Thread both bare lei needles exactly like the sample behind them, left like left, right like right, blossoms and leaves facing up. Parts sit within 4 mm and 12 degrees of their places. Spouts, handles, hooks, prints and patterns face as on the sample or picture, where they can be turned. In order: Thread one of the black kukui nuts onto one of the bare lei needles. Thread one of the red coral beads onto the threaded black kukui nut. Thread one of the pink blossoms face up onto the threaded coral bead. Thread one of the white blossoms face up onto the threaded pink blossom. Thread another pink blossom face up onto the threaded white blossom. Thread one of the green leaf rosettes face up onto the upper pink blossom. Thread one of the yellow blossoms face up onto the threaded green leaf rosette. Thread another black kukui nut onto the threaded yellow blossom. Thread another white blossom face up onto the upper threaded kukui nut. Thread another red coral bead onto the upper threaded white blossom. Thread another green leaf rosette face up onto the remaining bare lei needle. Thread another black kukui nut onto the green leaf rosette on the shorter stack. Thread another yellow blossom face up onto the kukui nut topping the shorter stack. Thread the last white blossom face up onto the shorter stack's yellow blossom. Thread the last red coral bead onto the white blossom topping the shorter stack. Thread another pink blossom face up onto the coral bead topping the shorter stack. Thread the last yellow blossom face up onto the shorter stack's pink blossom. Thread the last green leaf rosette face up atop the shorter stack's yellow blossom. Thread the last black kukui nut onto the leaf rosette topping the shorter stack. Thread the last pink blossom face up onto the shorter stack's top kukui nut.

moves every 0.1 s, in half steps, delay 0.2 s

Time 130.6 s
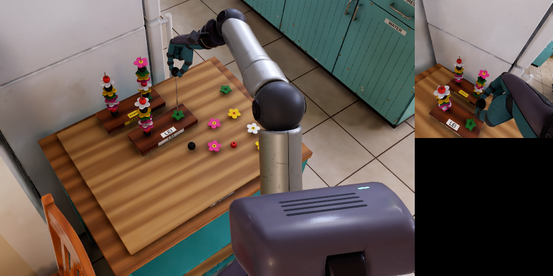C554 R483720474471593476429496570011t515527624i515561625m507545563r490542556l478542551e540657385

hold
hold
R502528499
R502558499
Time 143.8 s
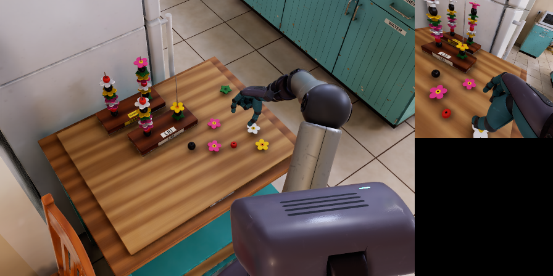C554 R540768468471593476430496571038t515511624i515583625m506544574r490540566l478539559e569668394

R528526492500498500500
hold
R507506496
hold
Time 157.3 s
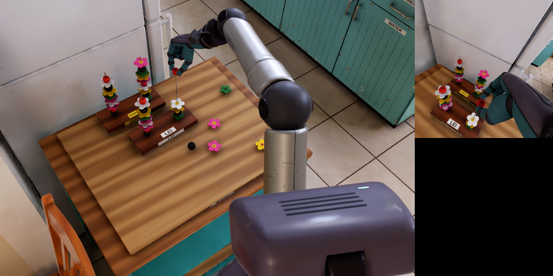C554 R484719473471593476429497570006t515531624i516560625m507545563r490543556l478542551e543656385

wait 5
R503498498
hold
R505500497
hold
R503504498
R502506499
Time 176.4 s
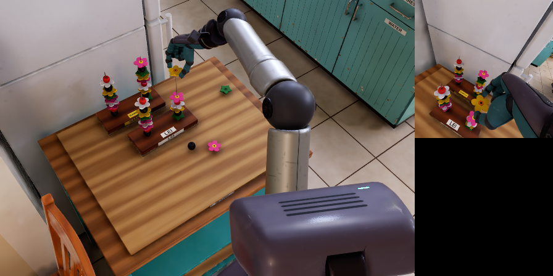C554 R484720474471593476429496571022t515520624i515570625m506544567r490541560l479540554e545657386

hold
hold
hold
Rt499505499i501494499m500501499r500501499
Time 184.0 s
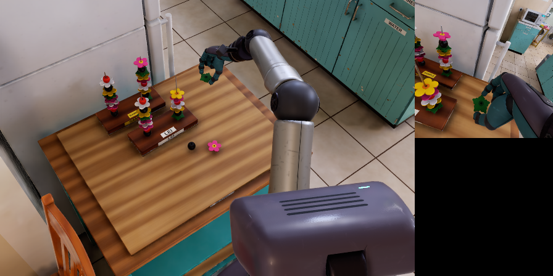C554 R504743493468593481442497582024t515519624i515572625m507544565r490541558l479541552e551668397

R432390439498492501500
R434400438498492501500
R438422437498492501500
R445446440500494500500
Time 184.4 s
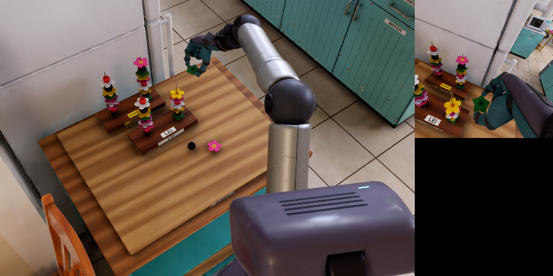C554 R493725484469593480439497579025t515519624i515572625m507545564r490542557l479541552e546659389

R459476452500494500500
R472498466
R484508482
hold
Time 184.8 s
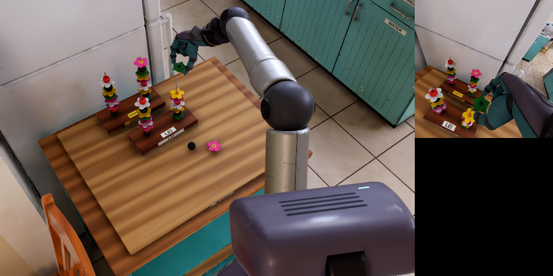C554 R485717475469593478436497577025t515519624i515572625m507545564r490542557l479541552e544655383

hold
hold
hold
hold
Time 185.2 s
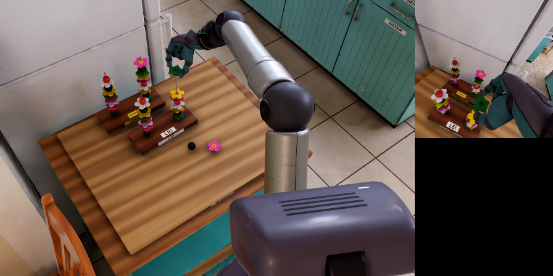C554 R483719474469593478436497576025t515519624i515572625m507545564r490542557l479541552e544654383

hold
hold
R503500498
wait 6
R501504497
R501508497
R501512497
R502512499
R502510499
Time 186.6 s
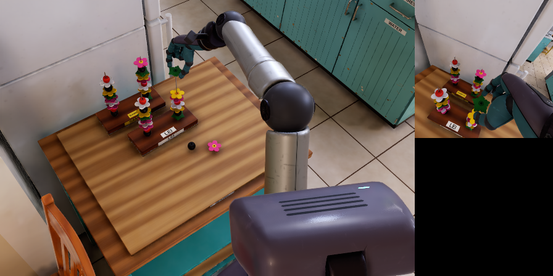C554 R484720474469593478436497576025t515519624i515572625m507545564r490542557l479541552e544655383

hold
hold
hold
R501498497
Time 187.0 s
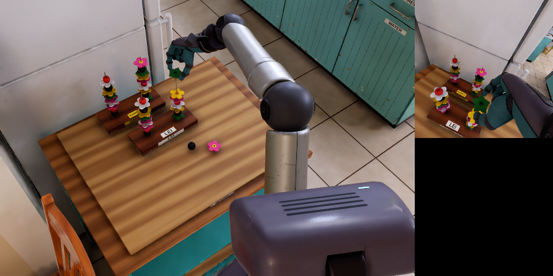C554 R484721474469593478435497576025t515519624i515572625m507545564r490542557l479541552e544655383

hold
R501502497
R501524497
R502550499
R502578499
R502590499
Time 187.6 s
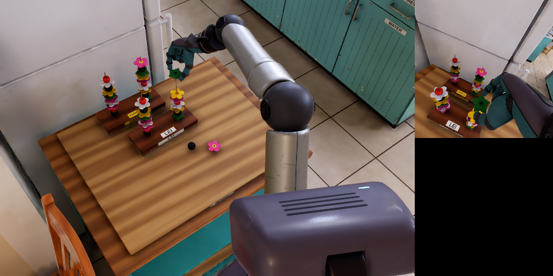C554 R484723474469593478436497576025t515519624i515572625m507545564r490542557l479541552e544655384

R501582497
R501564497
R501540497t502507499r500501500
hold
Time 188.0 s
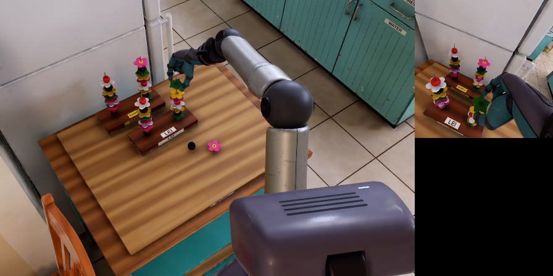C554 R484736474469593478435497576025t515519624i515572625m507545564r490542557l479541552e545658388

hold
hold
hold
Rt500505500i500494499
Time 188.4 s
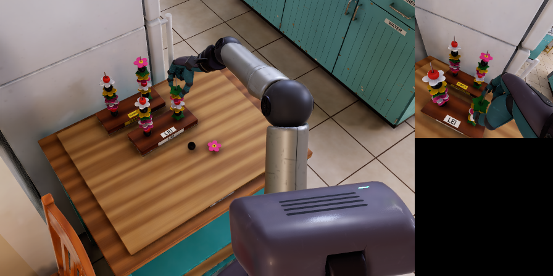C554 R484740474469593478435497576024t516519624i515572625m507545564r490542558l479541552e545659389

R502496499t500502500i500498500
R506498501t500499500i500501500
R510500505t500497500i500503500
R521506515t500495500i500505500
R535512523t499493500i500508500m500499504r500498503l500498502
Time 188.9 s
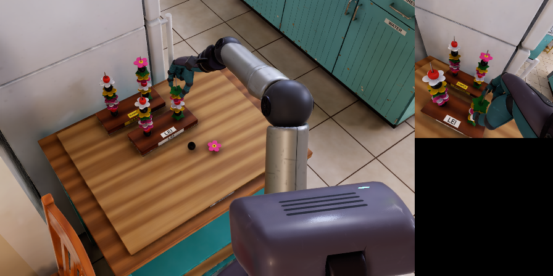C554 R484740474469593478436497576027t516517624i515573626m507545564r490542558l479541552e545659389

R556528522500496500500t499496500m500500506r500498504l501498503
R573544509500494500500t499499500m500500506r500497504l500499505
R579558480500490500500m500500505r500499503
R574562448501488502500m500499504r500500502l500500503
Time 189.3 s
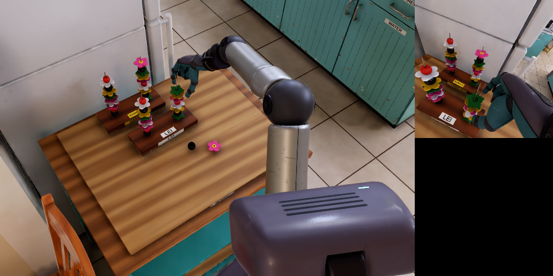C554 R489743477470593478435497576036t515511625i515581626m507544569r490540561l479539555e548662392

R559566424501486502500r500500502
R544566412500484500500r500500502l501500502
R519570409500482500500
R495570407500480500500r500501501
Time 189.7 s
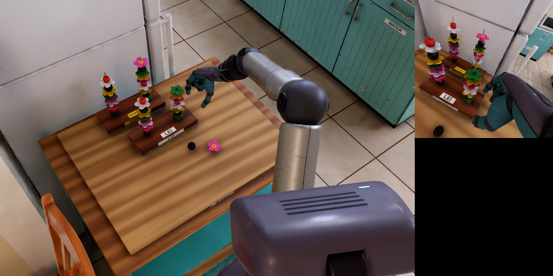C554 R501752470470593476430496572035t515512625i515581625m507543574r490539564l478539559e557661391

R476568414500480500500r500501501e505506504
R465562423500480500500e498510508
R468552440500482500500
R471542452500486500500
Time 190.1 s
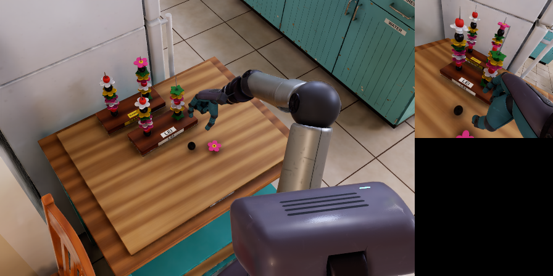C554 R500763456473593473423496564035t515512625i515581625m507543574r490540566l479539560e559662391

R480530468500490500500
R488520477
R494512487500496500500
hold
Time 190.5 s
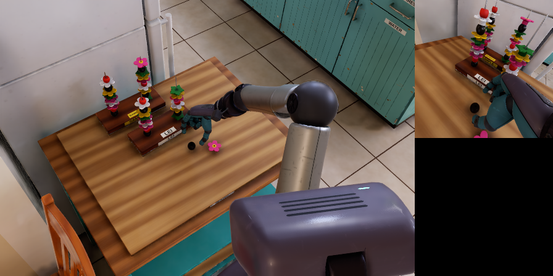C554 R496770449475593471419496558035t515512625i515581625m507543574r490540566l479539560e559664393

hold
hold
hold
R501516497t500505500i500495500
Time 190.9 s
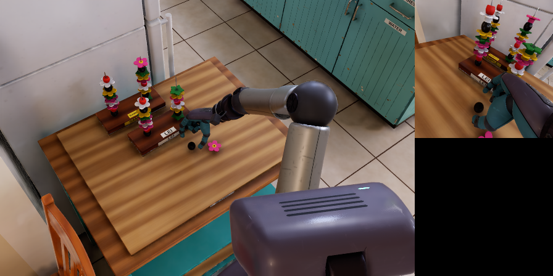C554 R495771448476593471418496557035t515512625i515581625m507543574r490540566l479539560e559664393

R499532498
R499538498i500495500
R499532498t500504500i500495500
Rt500504500i500495500
R501508497t500504500i500495500
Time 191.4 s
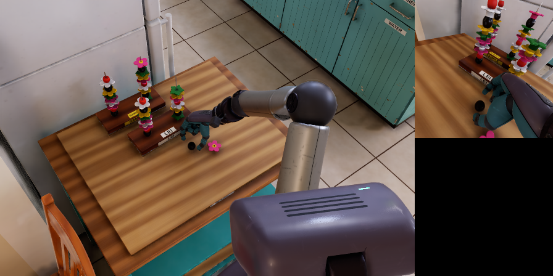C554 R495776448476593471418496557028t515517625i515576626m507543574r490540566l479539560e560667396

Rt500504500i500495500
Rt500505500i500494500
Rt500505500i500494500
Rt500505500i500494500
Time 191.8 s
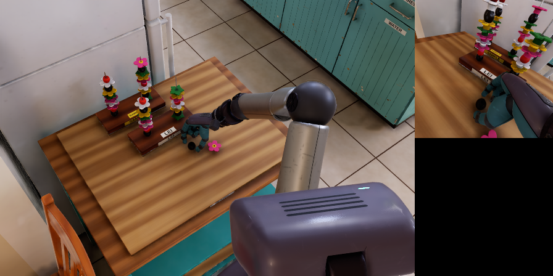C554 R495777448476593471418496557020t515522625i515569626m507543574r490540566l479539560e560668396

Rt500505500i500494500
Rt500505500i501494500
Rt500503499i500496499
Rt500507498i501493497m500500498r500500498l500500498
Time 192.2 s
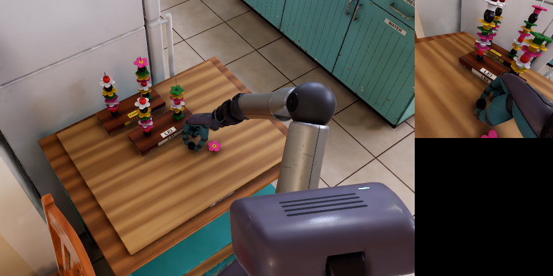C554 R495777448476593471418496557012t515526625i515564626m507543574r490540566l479539560e560668396

Rt500509497i501491496m500500497r500500497
Rt501509498i501492498m500500497r500500497l501500497
Rt501510498i501492498m500500497r500500497
Rm500500497r500500497l501501497
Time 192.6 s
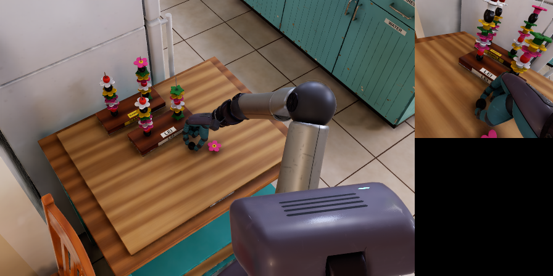C554 R495777448476593471418496557010t515527624i515562625m507543572r490540564l479539558e560668396

R500492500m500500497r500500497
R498480501
R496458505i501491498m500500497r500501497l500500498
R494436509
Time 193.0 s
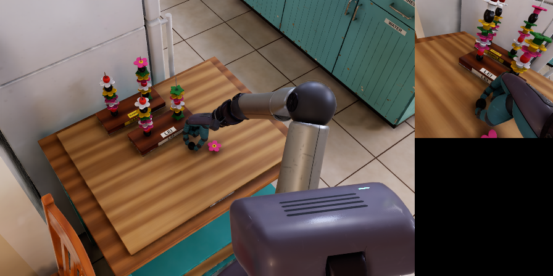C554 R495777448476593471418496557010t515528624i515562625m507544568r490540560l479540555e560667396

R491410512t502509498m500500497l500500498
R488388515
R485372518m500501498r499501499l500501498
R485364521
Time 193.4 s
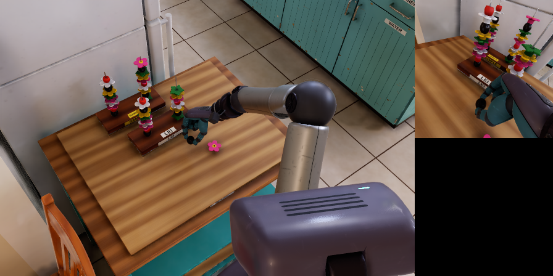C554 R494767450476593471418496557010t515528624i515562626m507544565r490541558l479540553e557662391

R484362524
R484362531t501509498m500501499r500501499l500501499
R482364539
R478370549
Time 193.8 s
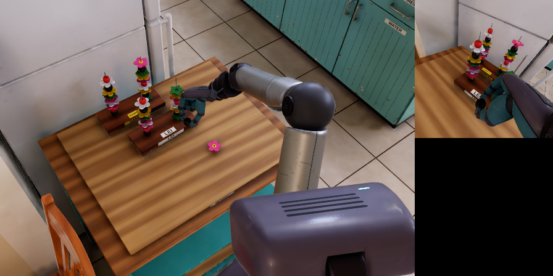C554 R492746454476593471418496557011t515528624i515562626m507545563r490542557l478541551e553655383

R474378558
R473390566
R472414569
R474442565
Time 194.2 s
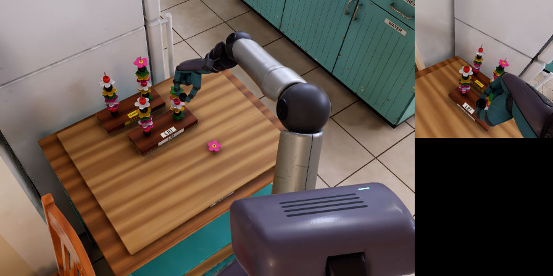C554 R488727462476593471418496557011t515528624i515562626m507546563r490542556l478542550e550655384

R480476552
R487500536
R493508519
hold
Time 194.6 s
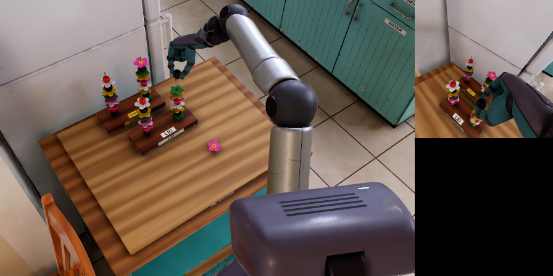C554 R484718472476593471418496557011t515528624i515562626m507546563r490542556l478542550e546661390

hold
hold
hold
hold
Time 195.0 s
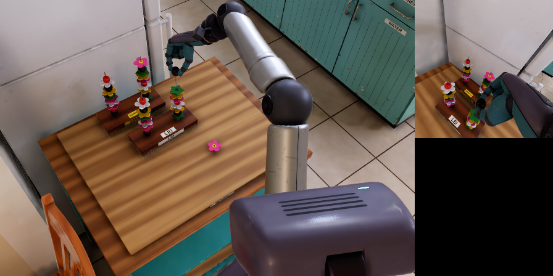C554 R483719474476593471418496557011t515528624i515562626m507546563r490542556l478542550e546662391

R500500500
R500502500
R500506500
R499510498
R501512497
R501512497
hold
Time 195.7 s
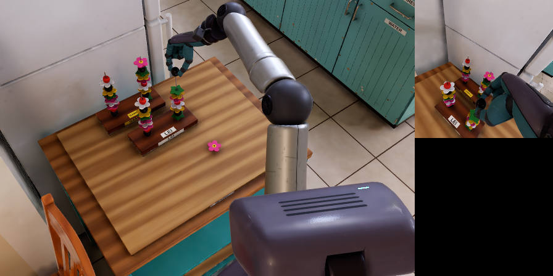C554 R483720474476593471418496557011t515528624i515562626m507546563r490542556l478542550e546662392

hold
hold
hold
R502518499
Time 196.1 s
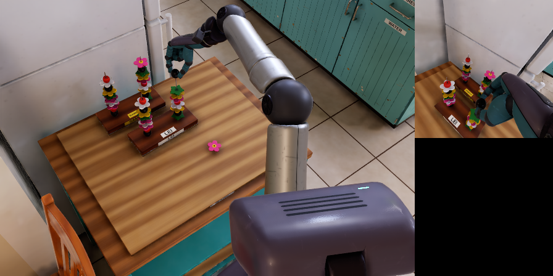C554 R483722474476593471418496557011t515528624i515562626m507546563r490542556l478542550e546662392

R502540499
R501562497
R501572497
R501564497
R501550497
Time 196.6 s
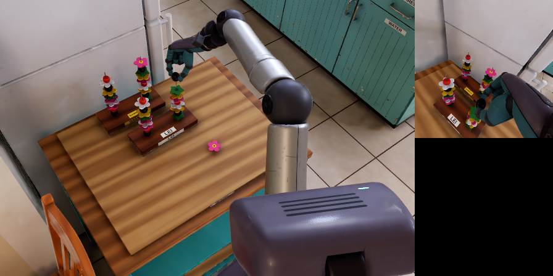C554 R483728474476593471418496557011t515528624i515562626m507546563r490542556l478542550e547664394

R501530497
hold
hold
hold
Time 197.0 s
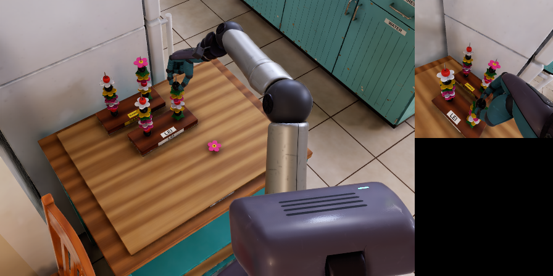C554 R483736474476593471418496557011t515528624i515562626m507546563r490542556l478542550e547665395

R501498497t500507499i501493498
R502496499t500502499i500498499
R504496502t500499500i500501500
R509496511t500497500i499503500
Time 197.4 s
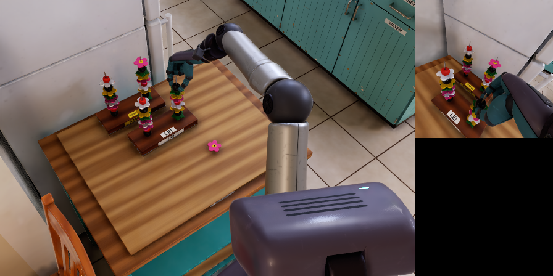C554 R483736474476593471418496557011t515527625i515562626m507546563r490542556l478542550e547665395

R522494524500502500500t500495500i499505500
R540494534500504500500t500485500i500517500m500498504r500500503l500498504
R567510529500506500500t500486500i500518500m500497505r500499504l500499503
R591534510m499500506r500498507l501498505
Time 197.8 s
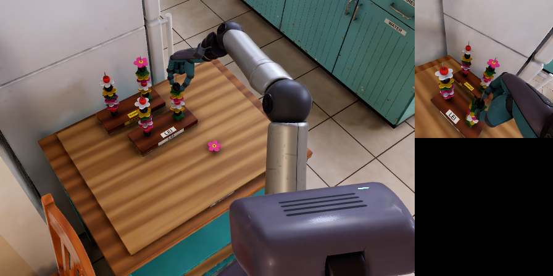C554 R485735476476593471418496557018t515523625i515567626m507545563r490542556l478542551e548667397

R592562474m499500506r500500504l501499503
R578582440m500500506r500500503
R562590417m500500504r500500502l500500502e541472470
R551592408502498499500m500500502r500500502
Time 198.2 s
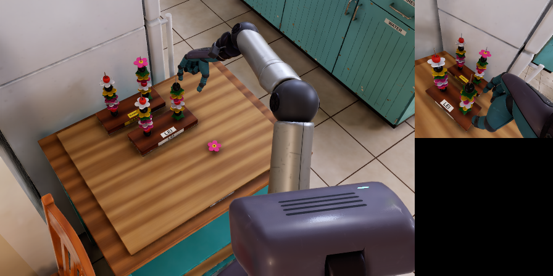C554 R497741477475592472420496559038t515511625i515583626m506544571r490541563l478539556e555666396

R547590405r500500502l500500502
R547592405500496500500
R544588412r500499501l501500501
R540582419r500499501l501500501
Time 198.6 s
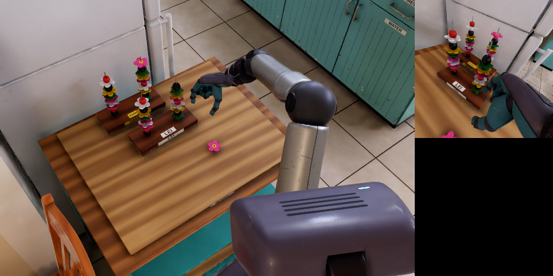C554 R506756464475593472419496559038t515510625i515583626m506543574r490541565l478539558e561663391

R532570433499498498500
R526558447
R517540463
R511526477
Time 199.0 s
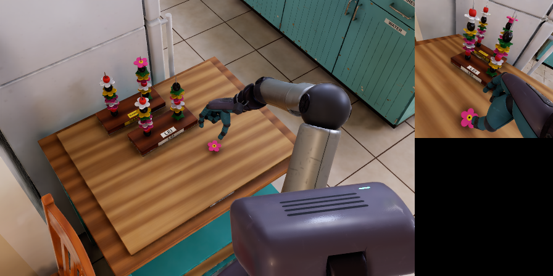C554 R512768452475593471418496558038t515510625i515583626m506543574r490540566l479539559e566663391

R506514487
hold
hold
hold
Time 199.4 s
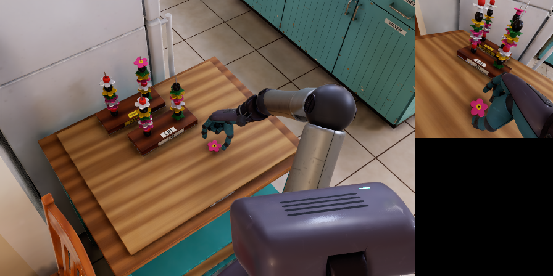C554 R514773448476593471418497557038t515510625i515583626m506543574r490540566l479539559e568664391

hold
R501510497t500504500i500496500
R500522496
R500526496t500504500i500496500
R500522496t500504500i500495500
